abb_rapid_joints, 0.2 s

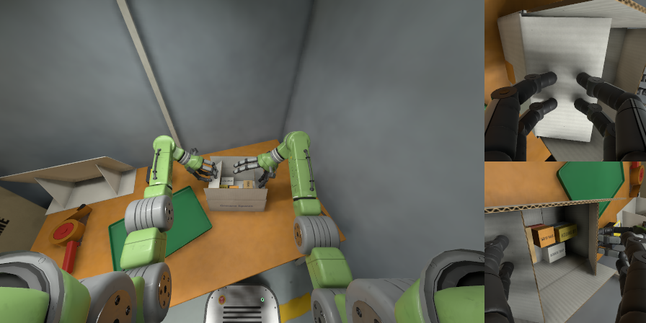R joints 0 3 64 43 97 -137 -21, 545 -31 231, -5 67 -74, 5 74 67, 126, tips 18 -75 146, 18 74 147, -18 74 147, -18 -76 145. L joints 12 16 61 15 83 -124 125, 595 146 171, 0 -65 -76, -1 -76 65, 22, tips 18 20 147, 18 -18 147, -18 -17 147, -18 20 147. Torso joints 745. Base. Head 0 48. Camera 113 -1 810, 67 0 -74, 0 -100 0
T_ROB_R: MoveAbsJ [0.1,2.6,63.9,43.4,96.5,-137.4,-21.3], vmax, fine, tool0;
T_ROB_R: g_MoveTo 126.1;
T_ROB_R: Set_thumb [18.5,-74.5,146.3];
T_ROB_R: Set_index [18.4,74.4,147.0];
T_ROB_R: Set_middle [-18.4,74.3,146.8];
T_ROB_R: Set_ring [-18.4,-76.4,145.2];
T_ROB_L: MoveAbsJ [12.3,16.2,61.4,14.5,83.2,-123.7,124.6], vmax, fine, tool0;
T_ROB_L: g_MoveTo 22.2;
T_ROB_L: Set_thumb [18.3,20.4,147.4];
T_ROB_L: Set_index [18.4,-17.8,146.8];
T_ROB_L: Set_middle [-18.4,-17.4,146.8];
T_ROB_L: Set_ring [-18.4,19.8,147.5];
Set_torso [744.7];
Set_base [0.0,0.0,0.0];
Set_head [-0.1,48.0];

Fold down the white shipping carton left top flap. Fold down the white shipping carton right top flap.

T_ROB_R: MoveAbsJ [0.1,2.6,63.6,43.6,96.7,-136.8,-21.9], vmax, fine, tool0;
T_ROB_R: Set_thumb [18.5,-69.5,148.3];
T_ROB_R: Set_index [18.4,74.3,147.1];
T_ROB_R: Set_middle [-18.4,74.2,146.9];
T_ROB_R: Set_ring [-18.4,-67.9,149.0];
T_ROB_L: MoveAbsJ [12.2,16.3,61.1,14.5,83.3,-123.6,124.4], vmax, fine, tool0;
T_ROB_L: g_MoveTo 27.0;
T_ROB_L: Set_thumb [18.3,24.7,148.2];
T_ROB_L: Set_index [18.4,-18.3,146.9];
T_ROB_L: Set_middle [-18.4,-17.9,146.9];
T_ROB_L: Set_ring [-18.4,27.3,148.6];
Set_base [0.1,0.1,0.0];
